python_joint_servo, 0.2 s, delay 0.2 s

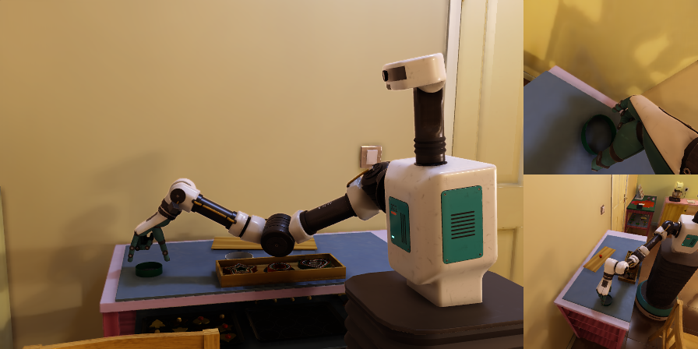R joints 54 33 66 27 -80 -5, 629 -504 55, 0 0 -100, 99 -14 0, 64, tips 16 -7 125, 15 101 125, 6 44 74, -10 40 66, -22 39 59. Torso joints 270. Base. Camera 626 953 532, -23 -96 -16, -97 23 0
arm.servo_j([0.938, 0.568, 1.156, 0.474, -1.399, -0.095])
arm.gripper.move(0.064)
arm.move_thumb(0.016, -0.007, 0.125)
arm.move_index(0.015, 0.101, 0.125)
arm.move_middle(0.006, 0.044, 0.074)
arm.move_ring(-0.010, 0.040, 0.066)
arm.move_little(-0.022, 0.039, 0.059)
torso.move(0.270)
base.move(0.000, 0.000, 0.000)

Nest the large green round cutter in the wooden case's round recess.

arm.servo_j([0.908, 0.561, 1.138, 0.475, -1.346, -0.090])
arm.move_index(0.015, 0.101, 0.126)
arm.move_middle(0.006, 0.044, 0.073)
arm.move_ring(-0.010, 0.041, 0.066)
arm.move_little(-0.021, 0.039, 0.059)
